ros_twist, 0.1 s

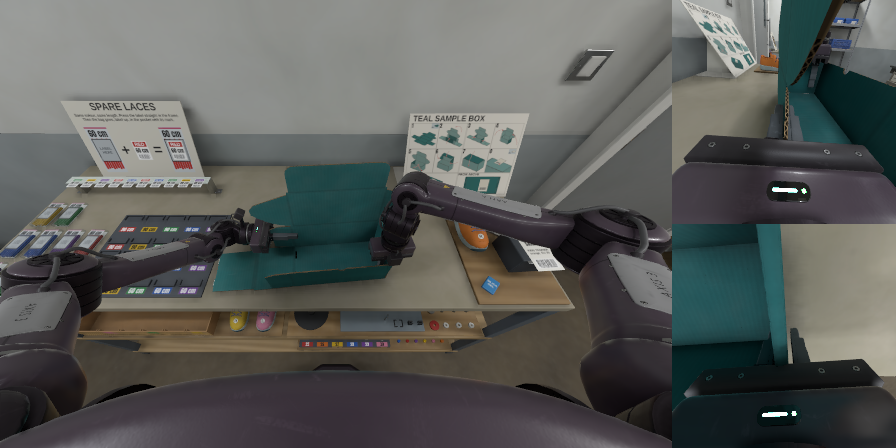R 442 -144 893, 0 0 -100, 12 -99 0, 18. L 528 132 929, 3 -100 -6, -100 -3 -2, 3. Base. Head 0 52. Camera 127 4 1496, 61 0 -79, 0 -100 0

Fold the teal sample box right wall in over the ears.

right_twist: {linear: {x: 0.000, y: 0.000, z: 0.000}, angular: {x: -0.01, y: -0.02, z: -0.04}}
right_gripper: {position: 0.015}
left_twist: {linear: {x: 0.000, y: 0.000, z: 0.000}, angular: {x: 0.00, y: 0.00, z: 0.00}}
left_gripper: {position: 0.000}
cmd_vel: {linear: {x: 0.000, y: 0.000}, angular: {z: 0.00}}
head: {pan: 0.00, tilt: 0.00}
